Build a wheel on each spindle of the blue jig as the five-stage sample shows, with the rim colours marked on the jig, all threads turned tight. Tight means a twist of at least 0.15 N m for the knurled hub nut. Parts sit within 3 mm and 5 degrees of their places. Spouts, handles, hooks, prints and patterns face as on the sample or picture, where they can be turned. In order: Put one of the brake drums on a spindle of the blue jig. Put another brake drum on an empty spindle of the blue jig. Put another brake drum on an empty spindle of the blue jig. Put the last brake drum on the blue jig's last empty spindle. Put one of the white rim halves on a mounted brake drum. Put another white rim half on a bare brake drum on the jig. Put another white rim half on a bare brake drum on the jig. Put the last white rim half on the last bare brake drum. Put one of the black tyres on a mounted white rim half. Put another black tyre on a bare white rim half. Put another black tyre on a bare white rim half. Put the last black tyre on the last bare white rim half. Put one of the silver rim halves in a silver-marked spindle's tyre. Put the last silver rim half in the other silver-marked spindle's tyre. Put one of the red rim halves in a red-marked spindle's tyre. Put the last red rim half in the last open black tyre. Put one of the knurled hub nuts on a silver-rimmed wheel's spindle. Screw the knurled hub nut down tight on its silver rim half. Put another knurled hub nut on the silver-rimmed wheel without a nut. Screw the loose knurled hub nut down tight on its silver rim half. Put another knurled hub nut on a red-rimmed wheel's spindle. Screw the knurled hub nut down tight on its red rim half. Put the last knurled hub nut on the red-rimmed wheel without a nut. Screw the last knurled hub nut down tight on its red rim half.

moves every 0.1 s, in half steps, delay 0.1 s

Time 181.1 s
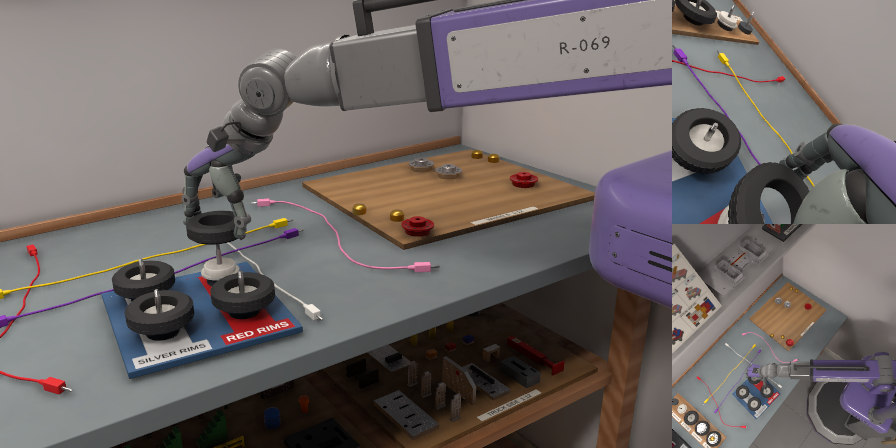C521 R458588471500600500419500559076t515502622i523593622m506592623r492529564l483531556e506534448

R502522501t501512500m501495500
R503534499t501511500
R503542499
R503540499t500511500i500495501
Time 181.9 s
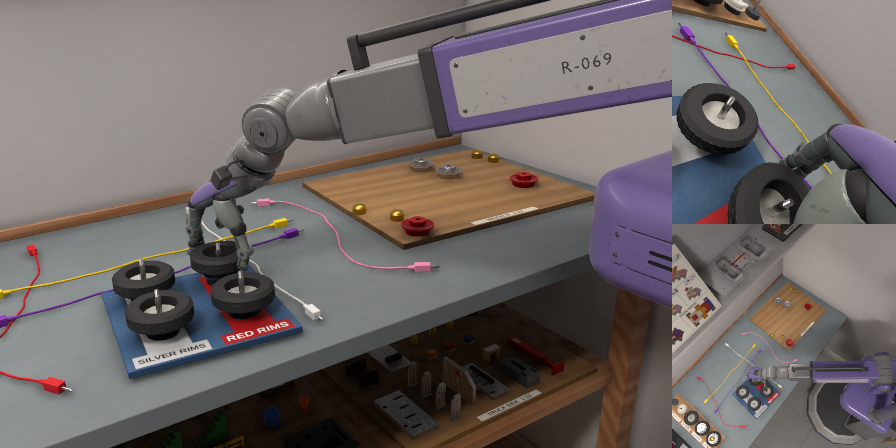C521 R458600471500600500419500559076t515501622i524593622m506593623r492529564l483531556e505544448

R503502499m500501500r499500500
Rt500499500i500501500m500501500r500500499
Rt500497500i500503499m500503500r500500499
Rt500494500i500507498m500507500r500500503l500500503
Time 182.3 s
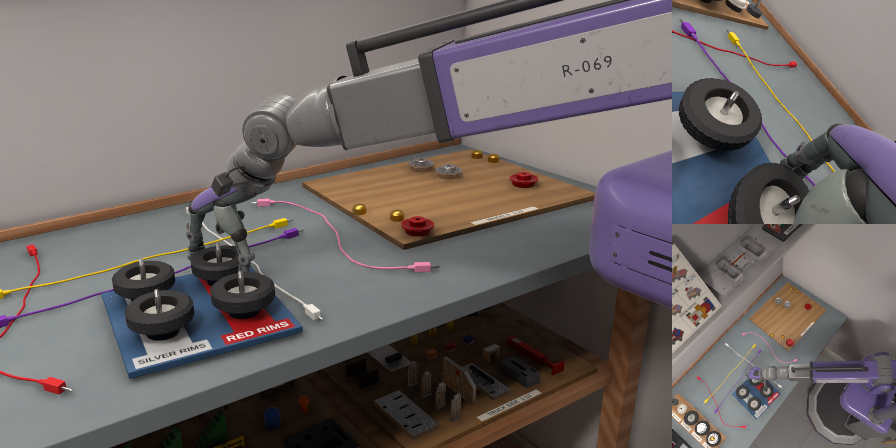C521 R458602471500600500419500559080t515500622i523595622m506594623r492529564l483531557e505546448

Rt500494500i500505498r499501506l500500505
Rl500501510
Ri501501500m500502500l500501506
R500496500r500501503
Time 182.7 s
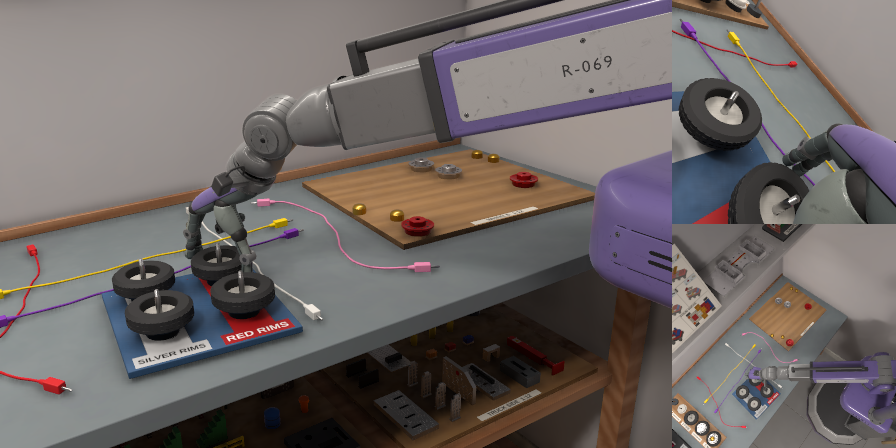C521 R458602471500600500419500559092t515494622i523600620m506601623r492530570l482531562e505546448

R500486500r500501503l500501502
R503472499r500501503l500501502
R503456499r500501503l500501502
R503450499l500501502
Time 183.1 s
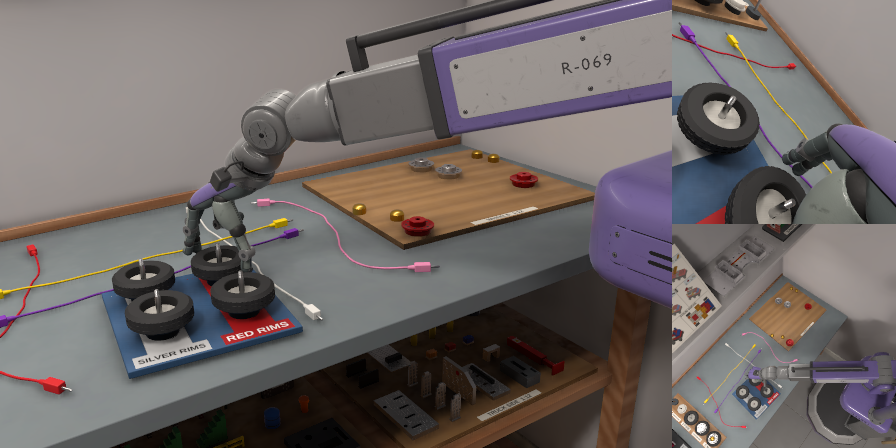C521 R458601471500600500419500559093t515493622i524601620m507602623r492531573l482532565e505543448

R502458501r500500503l500500504
R502468501l500500504
hold
hold
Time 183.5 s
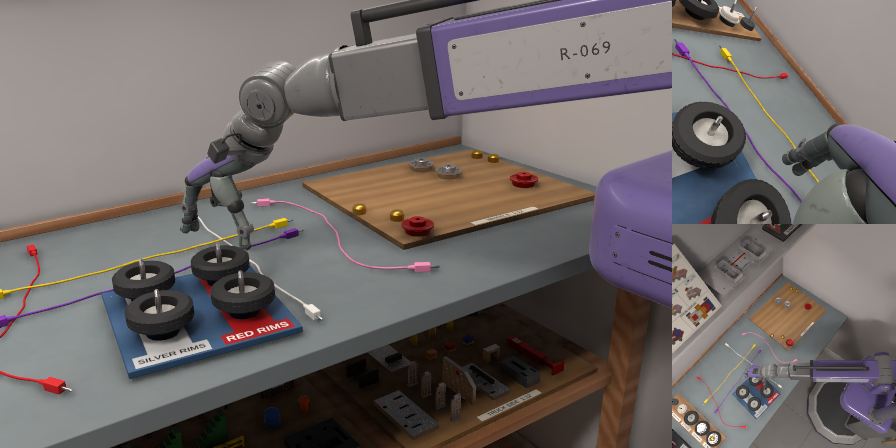C521 R458591471500600500419500559093t515493622i524601620m507602623r492531577l482532569e505536448

R502498501
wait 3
Ri499500500m500499500
Rt500499500i498500500m499489501
Rt500498500i495501499m498460492
